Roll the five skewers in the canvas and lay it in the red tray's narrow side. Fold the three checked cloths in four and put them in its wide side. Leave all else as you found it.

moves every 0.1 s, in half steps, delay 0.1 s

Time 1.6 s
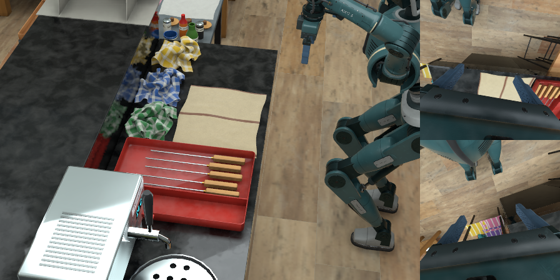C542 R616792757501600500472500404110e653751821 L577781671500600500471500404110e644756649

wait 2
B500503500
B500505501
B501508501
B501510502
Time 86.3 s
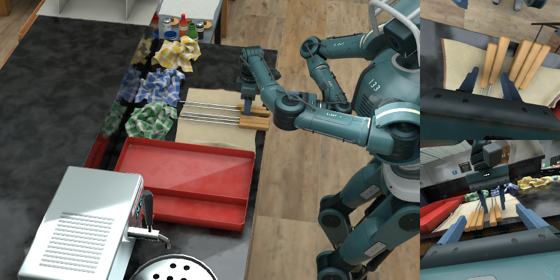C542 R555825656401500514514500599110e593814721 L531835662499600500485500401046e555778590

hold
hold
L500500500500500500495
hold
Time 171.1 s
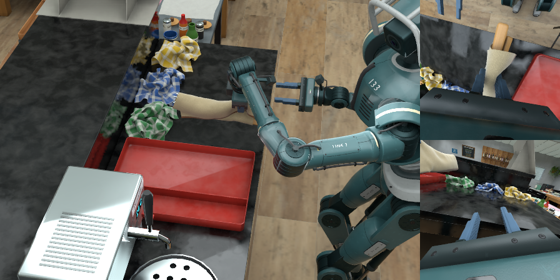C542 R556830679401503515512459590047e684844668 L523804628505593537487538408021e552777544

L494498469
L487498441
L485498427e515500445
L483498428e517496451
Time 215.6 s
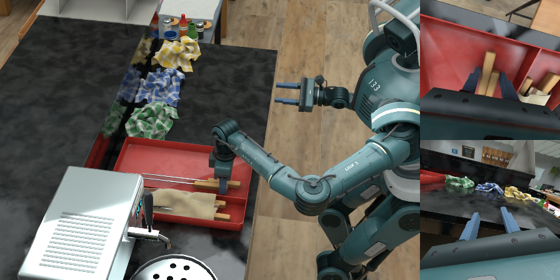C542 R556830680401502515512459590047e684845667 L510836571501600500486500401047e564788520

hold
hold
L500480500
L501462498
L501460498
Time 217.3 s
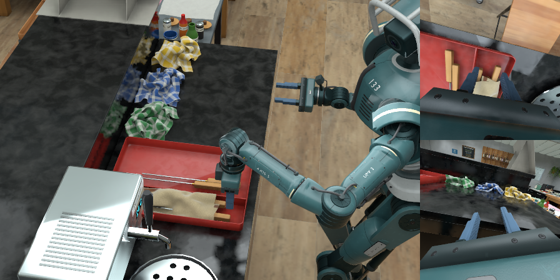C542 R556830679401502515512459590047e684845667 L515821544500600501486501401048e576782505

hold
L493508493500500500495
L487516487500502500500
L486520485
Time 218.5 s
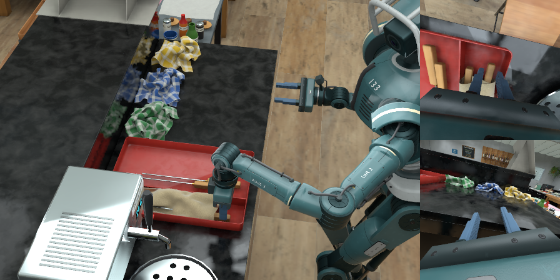C542 R556830680401502515512459590047e684844667 L510830539501600500483501401028e576784505

L500516500
L500516500
L500516500500502500497
L500514500
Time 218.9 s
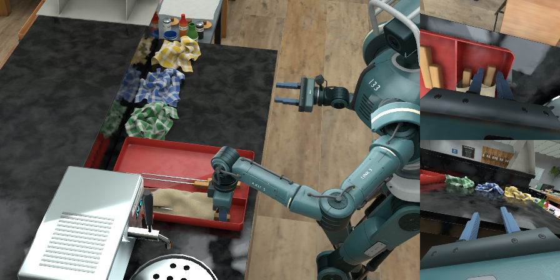C542 R556830680401502515512459590047e684844667 L510833539501600500483500401028e576785505

L500512500
L500508500
hold
hold
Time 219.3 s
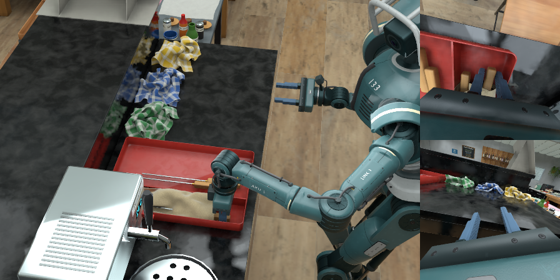C542 R556830679401502515512459590047e684844667 L510836539501600500482500402025e576786505

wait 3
L500500500500500500495
hold
hold
L500500500500500500495
hold
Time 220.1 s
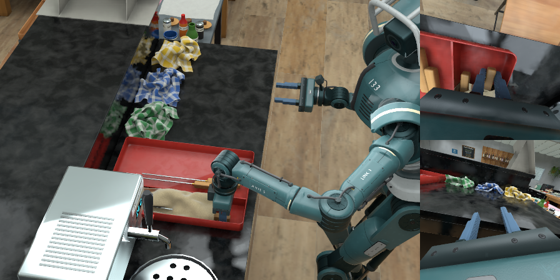C542 R556830680401502515512459590047e684844667 L510836539501600500482500402020e576786505

L500500500500500500495
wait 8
L500494500
L500486500499500497500
L502482501499500494500
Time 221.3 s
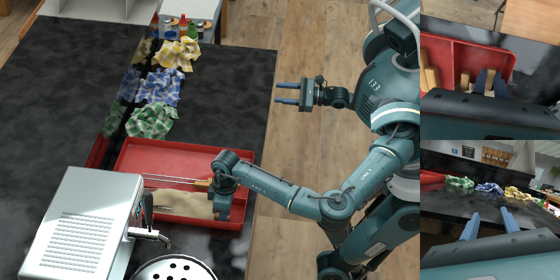C542 R556830679401502515512459590047e684844667 L510835539501600500482500402017e576786505

L502482501
L503484499498500496500
L504486498498498496500
L503486499499500494500
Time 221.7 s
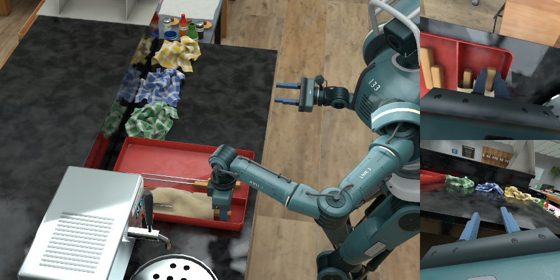C542 R556830679401502515512459590047e684844667 L511832539505600499482500402017e575785507

L503486499
L503490499499500497500
L504492498498498496500
L506492499
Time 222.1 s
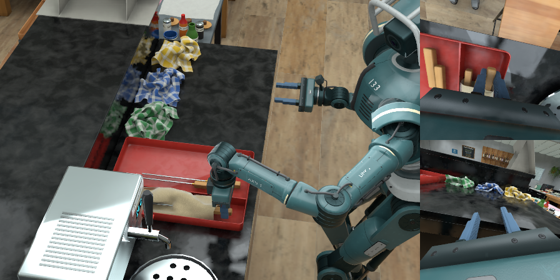C542 R556830679401502515512459590047e684844667 L511829539508600499482500402017e574784507

L506494499
L508494498
L511494498
L517494497501500498500
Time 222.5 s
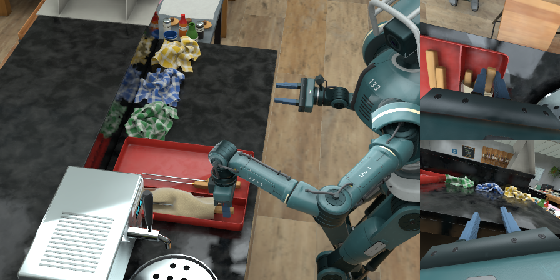C542 R556830679401502515512459590047e684844667 L513828539509600498483500402017e574784507

L519494496
L521496495
L523496494
L525494495
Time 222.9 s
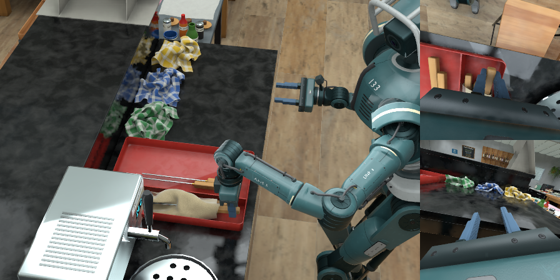C542 R556830680401502515512459590047e684844667 L517827538509600499483500402017e577783504

L528494495e518492484
L531496494e522492481
L533496494e526494479
L536498493
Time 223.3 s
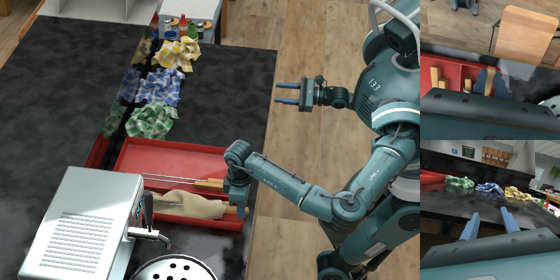C542 R556830680401502515512459590047e684844667 L523826537509600499483500402017e581782501

L536496493
L539496493
L542498492501500498500
L542500492
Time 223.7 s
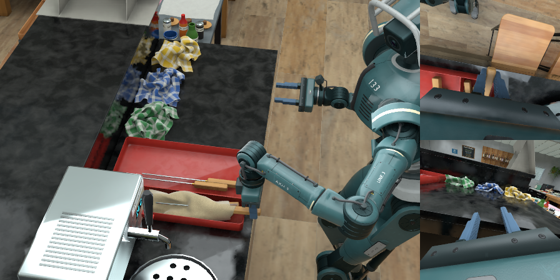C542 R556830680401502515512459590047e684845667 L532825535509600499483500402017e588781496

L542498492
L544498492
L542498492
L525500495
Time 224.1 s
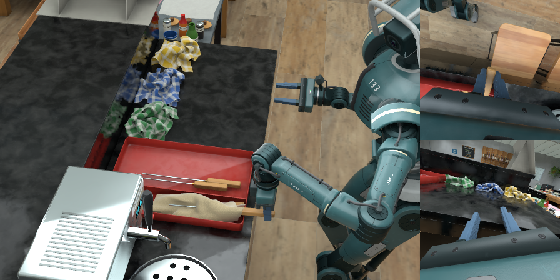C542 R556830680401502515512459590047e684845667 L541825534509600499483500402017e596780492

L508500498
hold
hold
hold
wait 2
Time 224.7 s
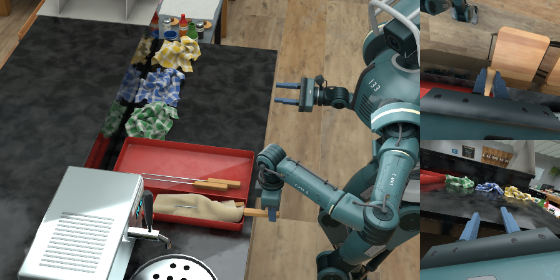C542 R556830680401502515512459590047e684845667 L543825533510600499483501402017e599780491

hold
L508500498
L517500497
L519498496
L519498496
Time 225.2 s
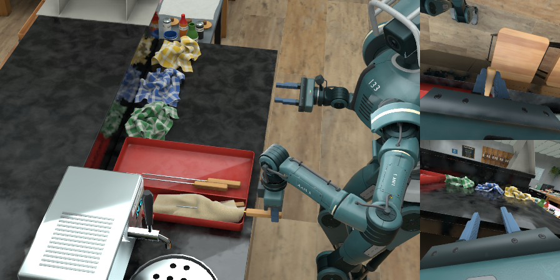C542 R556830679401502515512459590047e684845667 L546825533510600499482500402017e600780490

L518498495
L518498495
L519500496
L519500496
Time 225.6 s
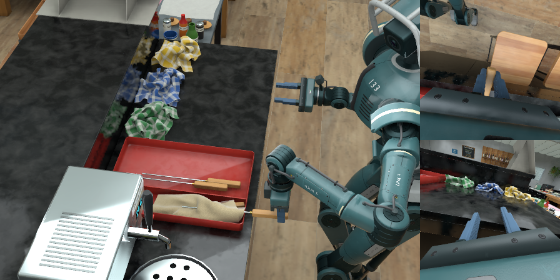C542 R556830680401502515512459590047e684845667 L549825532510600499483500402017e604779489

L519500496
L519498496
L521498497
L522500496
